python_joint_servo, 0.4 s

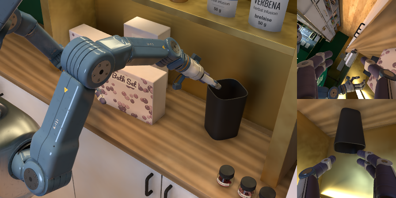R joints 162 8 95 -54 -27 -38, 689 -344 1278, 69 -31 -65, 34 94 -9, 52, tips 0 -35 145, 12 34 147, -12 34 146. L joints 151 -9 115 79 -81 155, 453 -24 1173, -14 -92 -37, 88 5 -47, 70, tips 0 44 145, 12 -42 147, -12 -42 147. Torso joints 777. Camera -300 -876 2001, 63 51 -59, 64 -77 2
right.servo_j([2.835, 0.142, 1.660, -0.944, -0.470, -0.655])
right.gripper.move(0.052)
right.move_thumb(0.000, -0.035, 0.145)
right.move_index(0.012, 0.034, 0.147)
right.move_middle(-0.012, 0.034, 0.146)
left.servo_j([2.643, -0.157, 2.006, 1.375, -1.416, 2.710])
left.gripper.move(0.070)
left.move_thumb(0.000, 0.044, 0.145)
left.move_index(0.012, -0.042, 0.147)
left.move_middle(-0.012, -0.042, 0.147)
torso.move(0.777)

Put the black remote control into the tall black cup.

right.servo_j([2.957, 0.115, 1.777, -0.902, -0.491, -0.671])
right.gripper.move(0.053)
right.move_thumb(0.000, -0.036, 0.145)
right.move_middle(-0.012, 0.035, 0.146)
left.servo_j([2.642, -0.156, 2.005, 1.375, -1.414, 2.710])
left.move_thumb(0.000, 0.045, 0.145)
left.move_index(0.012, -0.043, 0.147)
left.move_middle(-0.012, -0.043, 0.147)
